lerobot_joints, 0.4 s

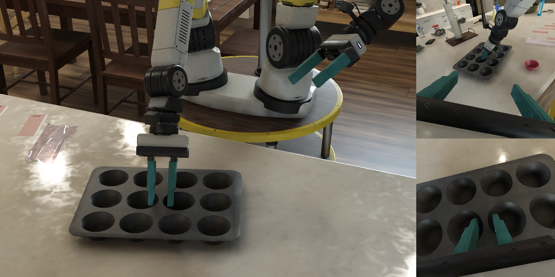R joints -34 38 -21 105 33 8 147, 707 45 31, 54 18 -82, 33 -94 1, 30. L joints 49 -13 -12 142 60 70 25, 383 268 224, 72 -51 -47, -68 -65 -34, 110. Camera 1711 580 824, -80 -34 -49, -39 92 0
{"right_j1.pos": -33.7, "right_j2.pos": 38.4, "right_j3.pos": -20.5, "right_j4.pos": 105.2, "right_j5.pos": 33.4, "right_j6.pos": 7.5, "right_j7.pos": 146.9, "right_grip.pos": 27, "left_j1.pos": 48.8, "left_j2.pos": -13.3, "left_j3.pos": -12.0, "left_j4.pos": 141.8, "left_j5.pos": 60.2, "left_j6.pos": 69.7, "left_j7.pos": 24.8, "left_grip.pos": 100}

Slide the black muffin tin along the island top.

{"right_j1.pos": -49.9, "right_j2.pos": 40.7, "right_j3.pos": -28.3, "right_j4.pos": 107.5, "right_j5.pos": 37.3, "right_j6.pos": 6.7, "right_j7.pos": 154.0, "right_grip.pos": 25, "left_j1.pos": 48.8, "left_j2.pos": -13.2, "left_j3.pos": -12.0, "left_j4.pos": 141.8, "left_j5.pos": 60.2, "left_j6.pos": 69.8, "left_j7.pos": 24.7, "left_grip.pos": 100}
